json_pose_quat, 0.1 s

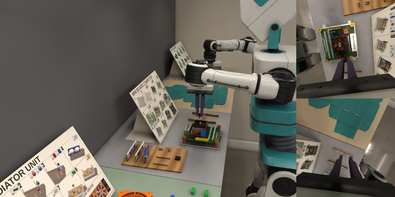R 370 -310 168, 0 0 -100, -97 -23 0, 26. L 383 -65 108, 0 0 -100, 100 1 0, 11. Base. Camera 190 1304 722, 31 -88 -36, -95 -32 -3
{"right": {"position": [0.370, -0.310, 0.168], "rotation": [0.000, 0.784, -0.621, 0.000], "gripper": 0.026}, "left": {"position": [0.383, -0.065, 0.108], "rotation": [0.001, -0.705, -0.709, 0.000], "gripper": 0.011}, "base": [0.000, 0.000, 0.000]}

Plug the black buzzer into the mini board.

{"left": {"position": [0.383, -0.064, 0.084], "rotation": [-0.002, -0.705, -0.709, 0.002], "gripper": 0.000}}
